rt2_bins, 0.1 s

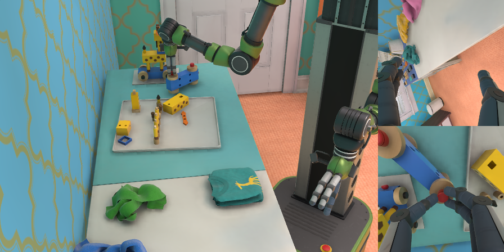R 110 -706 113, 1 1 -100, 78 63 1, 8, tips 0 -12 144, 12 13 145, -12 12 146. L 600 221 178, 75 0 -66, -66 0 -75, 126, tips 0 75 145, 12 -74 147, -12 -74 147. Base. Camera 1478 479 1029, -65 -52 -56, -61 79 -4

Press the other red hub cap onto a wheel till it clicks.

0 128 128 126 128 128 128 255 128 128 128 128 128 128 128 128 128 128 128 128 128 128 128 0 128 128 128 128 128 128 128 128 128 128 128 128
